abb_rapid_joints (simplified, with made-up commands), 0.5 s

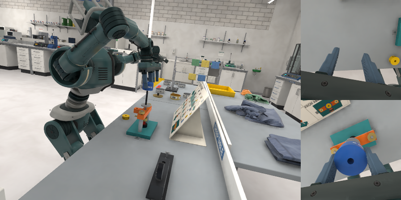R joints 129 16 -103 109 -65 79 98, 365 -6 260, 18 -2 -98, -18 -98 -1, 55. L joints 133 84 -110 130 -77 97 31, 336 329 234, 16 -5 -99, -25 -97 0, 48. Torso joints 352. Base. Camera 571 -902 448, -19 94 -28, 97 23 11
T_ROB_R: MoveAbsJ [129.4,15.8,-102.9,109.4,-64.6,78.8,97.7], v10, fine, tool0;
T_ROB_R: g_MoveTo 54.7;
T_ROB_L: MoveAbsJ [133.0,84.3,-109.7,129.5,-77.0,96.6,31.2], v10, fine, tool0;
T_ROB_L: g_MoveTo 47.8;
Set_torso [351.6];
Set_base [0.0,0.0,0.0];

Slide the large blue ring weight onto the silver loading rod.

T_ROB_R: MoveAbsJ [128.7,15.1,-103.8,109.9,-65.6,78.2,98.4], v30, fine, tool0;
T_ROB_R: g_MoveTo 42.5;
T_ROB_L: MoveAbsJ [133.0,84.3,-109.7,129.6,-77.0,96.6,31.3], v10, fine, tool0;
